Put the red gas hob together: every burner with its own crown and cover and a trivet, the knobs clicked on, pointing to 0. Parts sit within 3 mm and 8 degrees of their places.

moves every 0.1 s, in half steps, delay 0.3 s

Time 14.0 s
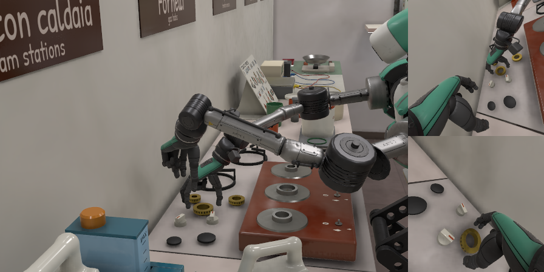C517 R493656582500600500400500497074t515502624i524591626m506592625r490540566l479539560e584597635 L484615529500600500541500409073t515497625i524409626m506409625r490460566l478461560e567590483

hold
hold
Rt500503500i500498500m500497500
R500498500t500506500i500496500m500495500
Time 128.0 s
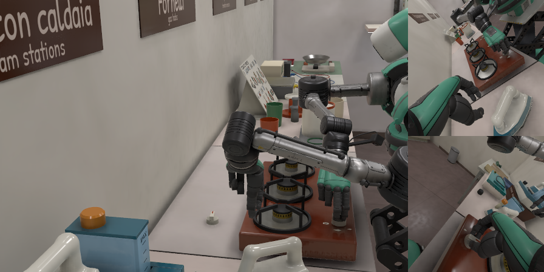C517 R577640527500600499476499403007t515536624i524558625m506558625r490543556l478542551e584589636 L520615486500600500480500402022t515472625i524434626m506435625r490460566l478461560e590590460

R498500498
hold
R500502498
hold
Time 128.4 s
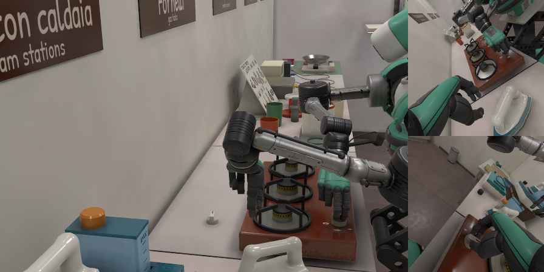C517 R577640528500600500476500403007t515536624i524558625m506558625r490543556l478542551e584590635 L521615486500600500480500402022t515472625i524434626m506435625r490460566l478461560e590590460

hold
hold
R500498500
R500494502
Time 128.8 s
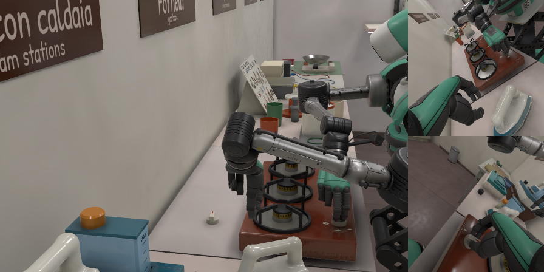C517 R577640527500600500476500403007t515536624i524557625m506558625r490543556l478542551e584590635 L520615486500600500480500402022t515472625i524434626m506435625r490460566l478461560e590590460

hold
hold
hold
R500496500t501509498i499496499m500496499
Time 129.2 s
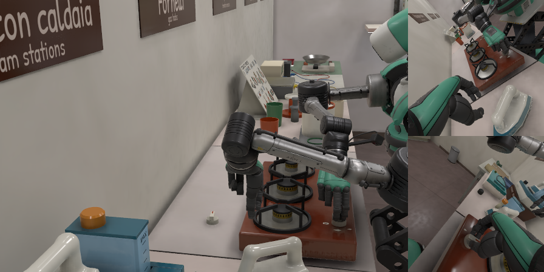C517 R577640527500600500476500403008t515535625i524558626m506558626r490543556l478542551e584590636 L520615486500600500480500402022t515472625i524434626m506435625r490460566l478461560e590590460

R500498500t500499500i500499500m500499500
Ri500501500m500501500
R500498500t500499500i500502500m500502500
R500482500t500499499i500502499m500502499
R498460502500502500500t500498500i500503500m500503500
R485436509500508500500t500491500i500508500m500508500r500498504l500499503e500460506
R469424517500518500500t500492500e503430512
R452440524500528500500t500494500r500498507l501498506e503436516
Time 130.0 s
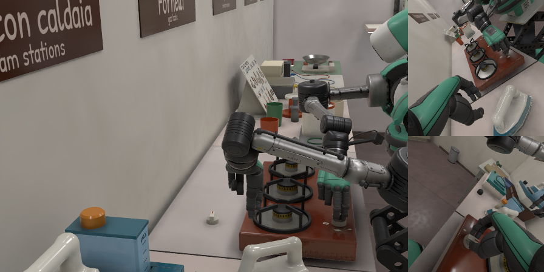C517 R577635527500600500475500403012t515533624i524561625m506561625r490543556l478542551e583588636 L520615486500600500480500402022t515472625i524434626m506435625r490460566l478461560e590590460

R442468529500536500500r500500504l500499504e503466518
R436490533500538500500i500501500r500500503l500500503e503484516
R434498533500538500500r500500502l500500502
R436506533502538500500r500500502
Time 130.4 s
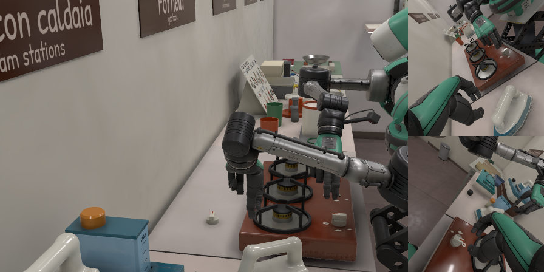C517 R569624531500600500461500408027t515526624i524568625m506568625r490541561l478540555e584577639 L520615486500600500480500402022t515472625i524434626m506435625r490460566l478461560e590591460

R436510531500538500500r500500502
R436510531500538500500r500500502l501500501e500506504
R436510531500538500500e500510502
R436510531500538500500r500499501e498508494
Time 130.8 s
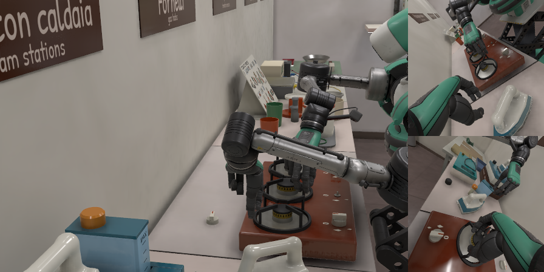C517 R553624539500600500433500426028t515525624i524568625m506568625r490541564l478540558e585575642 L520615486500600500480500402022t515472625i524434626m506435625r490460566l478461560e590590460

R436510531502538502500l500499501
R436508531502538502500
R436506531500538502500
R438508533500538500500
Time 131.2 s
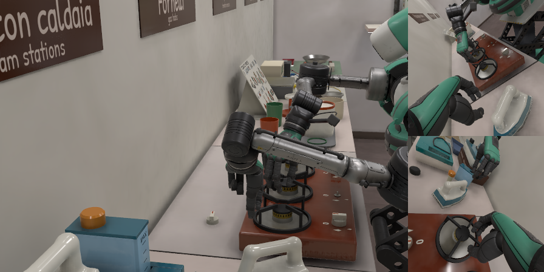C517 R541626545501600500417500445028t515525624i524568625m506568625r490540566l479540559e584577641 L520615486500600500480500402022t515472625i524434626m506435625r490460566l478461560e590590460

R436510533500538500500
R436510531500538500500 L500500500
R436508531500538502500
R436508531502538502500
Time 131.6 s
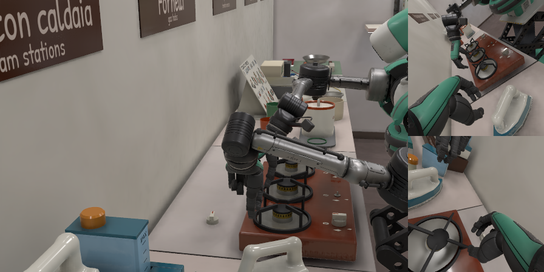C517 R525628553500600500403500474028t515525624i524568625m506568625r490540566l478539560e584577638 L520615486500600500480500402022t515472625i524434626m506435625r490460566l478461560e590590460

R436512531500538502500
R436520531500538502500e499524460
R438532531500536500500e498532452
R446556526500532500500e502546448
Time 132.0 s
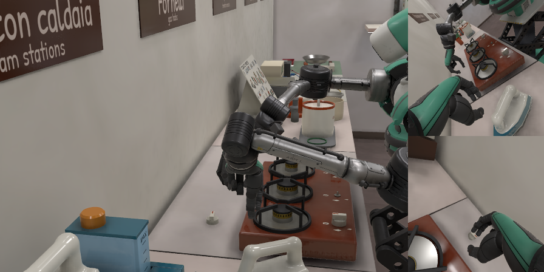C517 R511630560500600500400500503028t515525624i524568625m506568625r490540566l478539560e583578631 L520615485500600500480500402022t515472625i524434626m506435625r490460566l478461560e590590460

R456576522500526502500e504556450
R473570512502516502500e509546461
R490552505
R500526500
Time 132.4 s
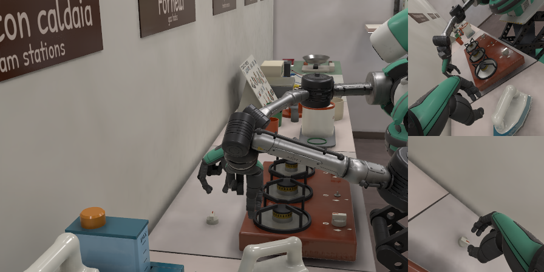C517 R499642566500600500404500526028t515525624i524568625m506568625r490540566l478539560e584588620 L520615486500600500480500402022t515472625i524434626m506435625r490460566l478461560e590590460

hold
hold
hold
hold
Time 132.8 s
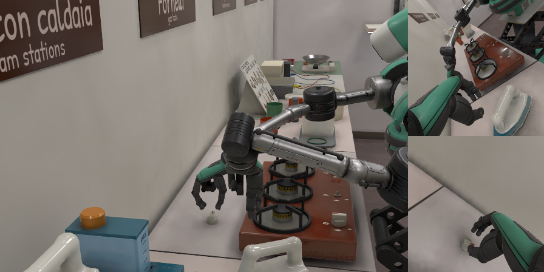C517 R498649566500600501404500529028t515525624i524568625m506568625r490540566l478539560e584592617 L520615486500600500480500402022t515472625i524434626m506435625r490460566l478461560e590590460

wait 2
R502506502498502500500
R504512504
R504522506498502500500
R504528504500504500500
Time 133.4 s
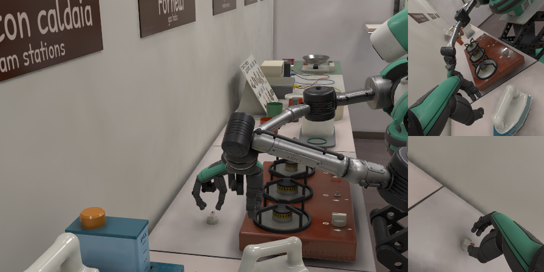C517 R498649566500600500404500529028t515525624i524568625m506568625r490540566l478539560e584592618 L520615486500600500480500402022t515472625i524434626m506435625r490460566l478461560e590590460

R504526502
R502518500500500500500
hold
hold
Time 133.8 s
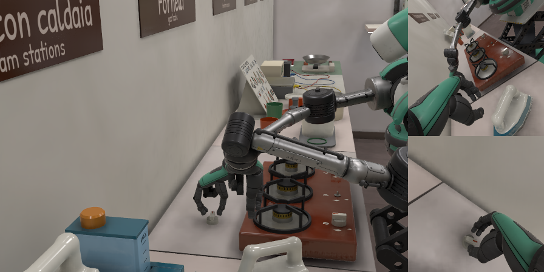C517 R499655567500600500405500532028t515525624i524568625m506568625r490540566l478539560e585594618 L520615486500600500480500402022t515472625i524434626m506435625r490460566l478461560e590590460

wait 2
Rt500503500i500497500m500497500
Rt500505500i500495500m500495500
Rm500495500
Rt500504500i500495500m500495500
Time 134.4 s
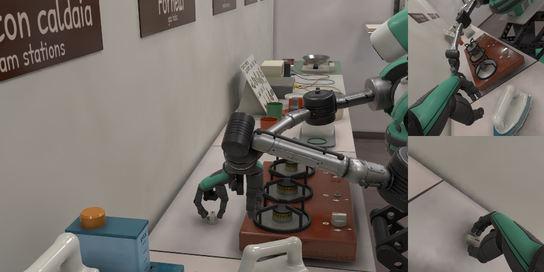C517 R499656567500600500405500531027t515526624i524568625m506568625r490540566l478539560e585595618 L520615486500600500480500402022t515472625i524434626m506435625r490460566l478461560e590590460

Rt500504500i500495500m500495500
Rt500504500i500495500m500495500
Rt500504500i500495500m500494500
Rt500504500i500495500m500494500
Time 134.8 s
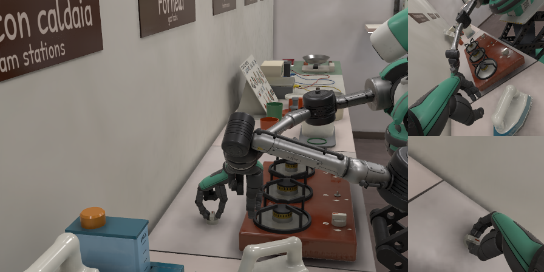C517 R499656567500600500405500531015t515531624i524562625m506561626r490540566l478539560e585595618 L520615486500600500480500402022t515472625i524434626m506435625r490460566l478461560e590590460

Rt500499500i500495500m500499499
Rt500502500i500499500m500498499
Rt500509497i499497498m500496497r500500499l501500499
Rt501517495i498496498m500492497r500500497l501500497
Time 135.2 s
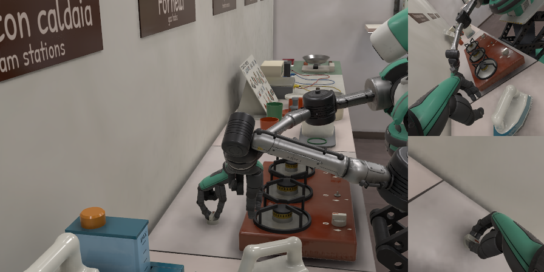C517 R499656567500600500405500531009t515532625i524557626m506557626r490540566l478539560e585595618 L520615486500600500480500402022t515472625i524434626m506435625r490460566l478461560e590590460

R500498500t502519493i498493497m500491496
R500482500r500500497
R502458500i499491497m499491496r500500497l501501497
R508428501500496500500
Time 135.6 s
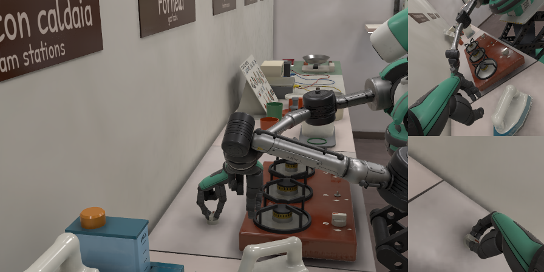C517 R499656567500600500405500531007t515534624i523557625m506556626r490540564l479539557e585595618 L520615486500600500480500402022t515472625i524434626m506435625r490460566l478461560e590590460

R518406503500490500500r500500497
R534400503500482500500r500501497l500500498
R550410504500474500500
R564432503500468498500r500501497l500500498
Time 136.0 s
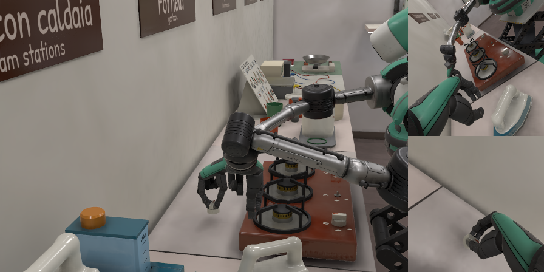C517 R501642567499600500404500528007t516535624i524557625m506556626r490540561l479540554e583588624 L520615485500600500480500402022t515472625i524434626m506435625r490460566l478461560e590590460

R575456504500464498500
R577474504500462498500
R576486502500462498500r500501499l500501499
R576492502500460498500
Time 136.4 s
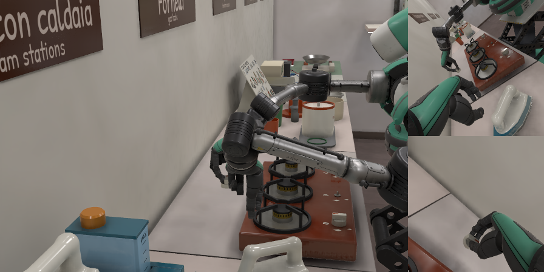C517 R516626568499600500400499502007t516535624i524557625m506556626r490541557l479540552e584580640 L520615486500600500480500402022t515472625i524434626m506435625r490460566l478461560e590590460

R577496504500460498500e519510559
R577496504500462498500t501517495r499501499l500501499
R576494502500462498500
R574494502500460498500
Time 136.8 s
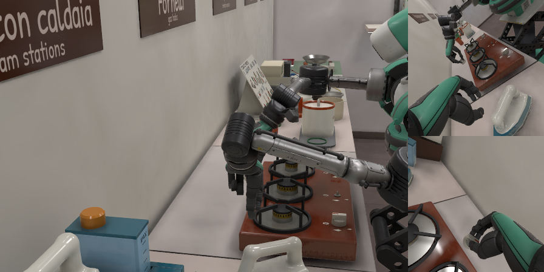C517 R530624569499600500403499477007t516535624i524557625m506556626r490542557l478541551e588580654 L520615485500600500480500402022t515472625i524434626m506435625r490460566l478461560e590590460

R575494504500460498500
R575494504498462498500
R576492502500462498500
R576494502500462498500
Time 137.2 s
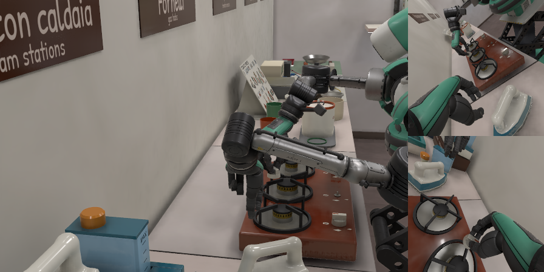C517 R546623569500600500413500450007t516534625i524556625m506556626r489542556l478542551e592581664 L520615486500600500480500402022t515472625i524434626m506435625r490460566l478461560e590590460

R574494502500462500500
R575494504500462500500
R575494504500462498500
R574496502500462498500
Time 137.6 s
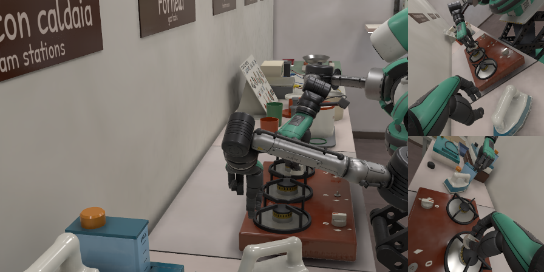C517 R564621570499600500433499426007t516534625i524556625m506556626r489542556l478542551e597582671 L520615486500600500480500402022t515472625i524434626m506435625r490460566l478461560e590590460

R574504502500462498500
R572522502500462498500
R564538503500466498500
R542544501500478498500
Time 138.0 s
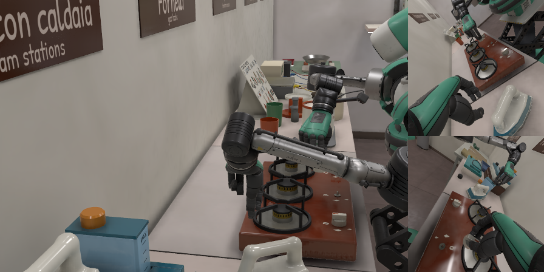C517 R578621571500600500454500411007t516534625i524556625m506556626r489542556l478542551e600584676 L520615486500600500480500402022t515472625i524434626m506435625r490460566l478461560e590590460

R518540501
R504524500500498500500
hold
R500500500
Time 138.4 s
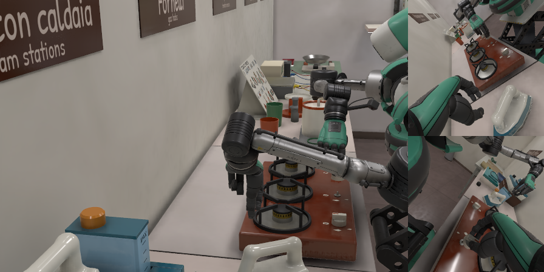C517 R588630571501600500470500405007t516534625i524556625m506556626r489542556l478542551e602589678 L520615486500600500480500402022t515472625i524434626m506435625r490460566l478461560e590590460

hold
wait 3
R498514496500492500500
R495526490500486500500
R497528492500488500500
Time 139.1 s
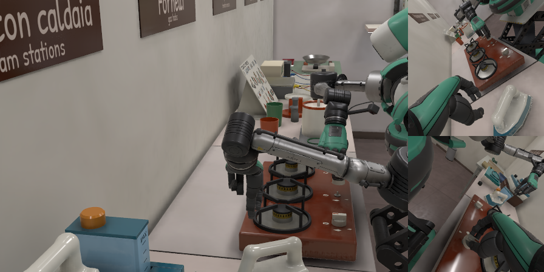C517 R588631571501600500470500405007t516534625i524556625m506556626r489542556l478542551e603590678 L520615486500600500480500402022t515472625i524434626m506435625r490460566l478461560e590590460

R500524498
R500520500
R500516500
R500508500
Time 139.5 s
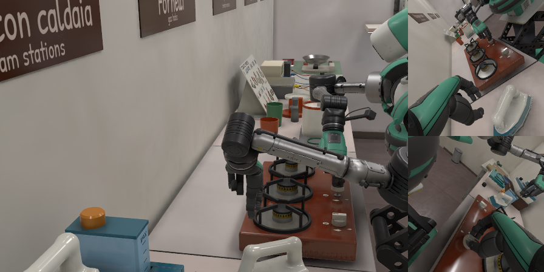C517 R587637570501600500477500403007t516534625i524556625m506556626r489542556l478542551e602593677 L520615485500600500480500402022t515472625i524434626m506435625r490460566l478461560e590590460

hold
hold
hold
hold
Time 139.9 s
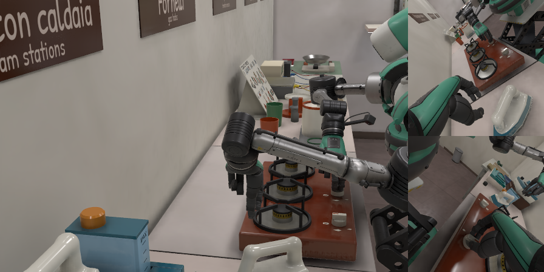C517 R587639570501600500477500403007t516534625i524556625m506556626r489542556l478542551e602594677 L520615486500600500480500402022t515472625i524434626m506435625r490460566l478461560e590590460

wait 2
R500502500
R500506500
R500510500t500517494m500492497r500501500
R502512500
R500516502
R500520502
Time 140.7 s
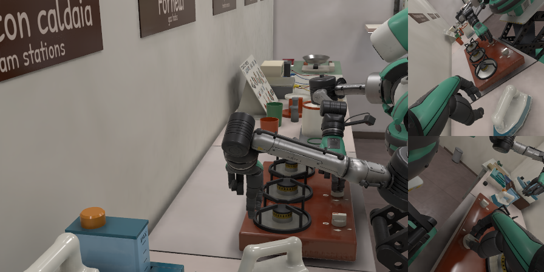C517 R587640570500600500477500403007t516534625i524556625m506556626r489542556l478542551e602594677 L520615486500600500480500402022t515472625i524434626m506435625r490460566l478461560e590590460

R500524502
R500528502t501517494m499491496
R500532502
R498500500500500500500
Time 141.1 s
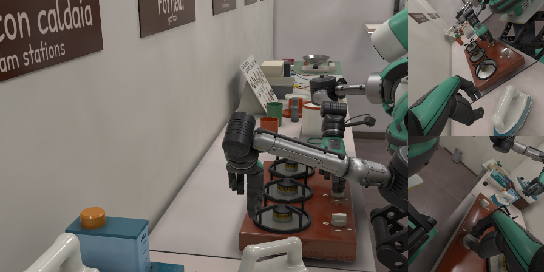C517 R587640570500600500477500403006t516534624i524556625m507556626r490543556l478542551e602595677 L520615486500600500480500402022t515472625i524434626m506435625r490460566l478461560e590590460

hold
hold
hold
hold
